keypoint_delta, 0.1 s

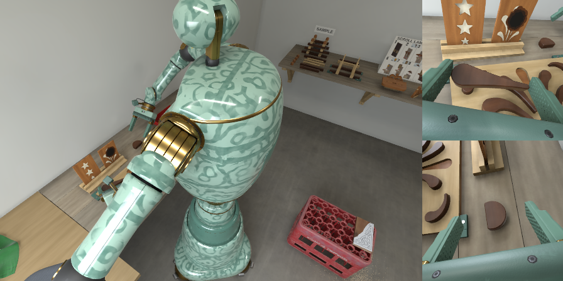R -350 795 846, -35 67 -65, -88 0 48, 85. L -360 765 515, -54 43 73, 81 1 59, 103. Base. Camera 1667, 2 71 71, 100 -3 0

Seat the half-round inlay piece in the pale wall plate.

R500500500500500500500500500 L488499504534501496532501543 B500500500
